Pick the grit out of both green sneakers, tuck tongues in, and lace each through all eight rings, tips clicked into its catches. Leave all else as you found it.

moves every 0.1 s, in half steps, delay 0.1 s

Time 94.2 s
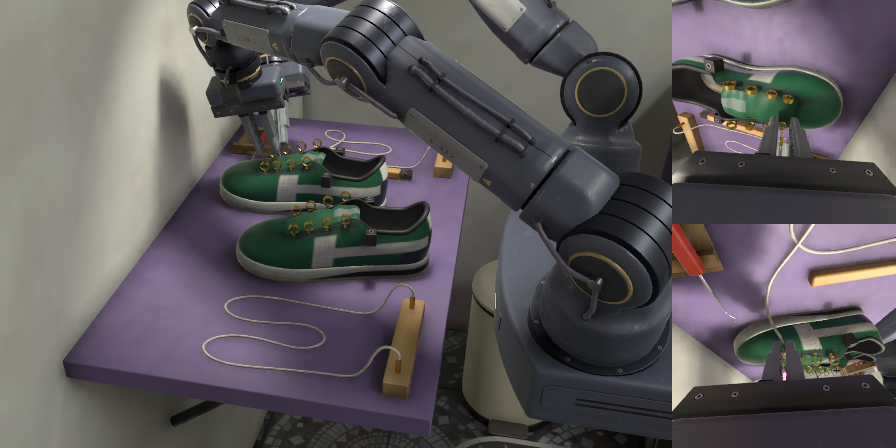C532 R473646540508575435597479487005e534566553 L470641526523596515403521514014e508576458

hold
R501504492498500500500 L502498496500498502500
R503506486 L502500496
R503504480498500500500 L504506498
R500500478496500500500 L506510500
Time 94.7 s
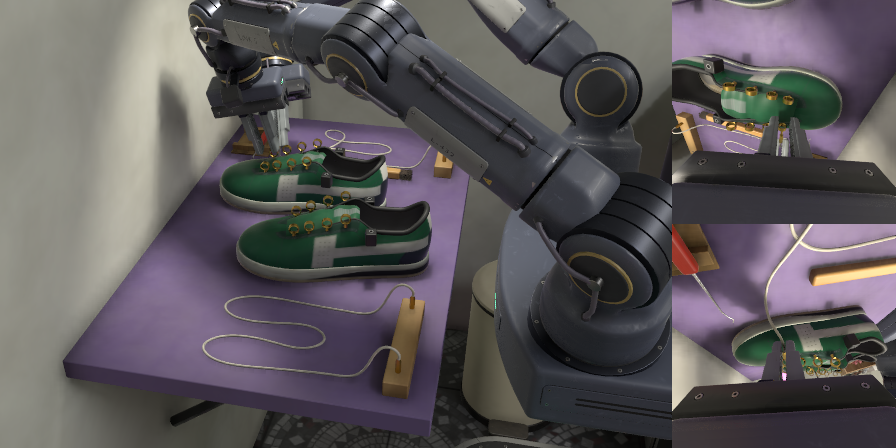C532 R474647538508575434597479487005e534566553 L470642526522596515403521513014e508575457

R498498476492502501500 L506512500
R498498476488504501500 L506512500
R501498480488504501500 L506512498
R501498486490502501500 L504508498
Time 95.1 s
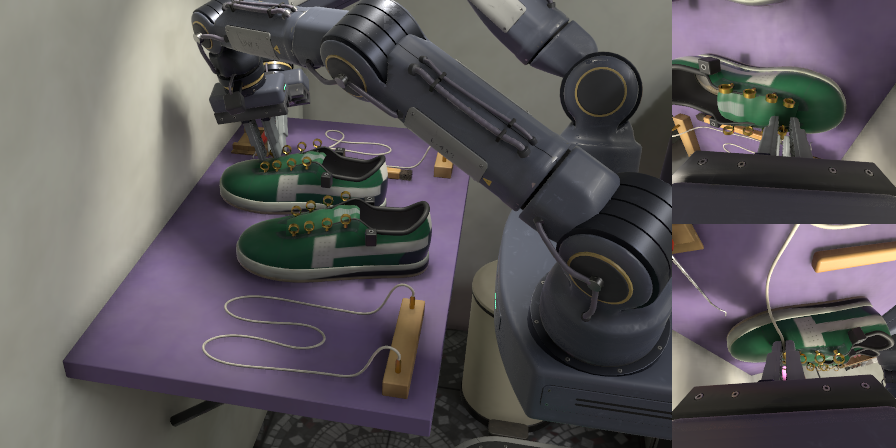C532 R473647534506570428597478487005e534567554 L471645526523596515403521513014e508576457

R501498492
hold
L504498498
hold
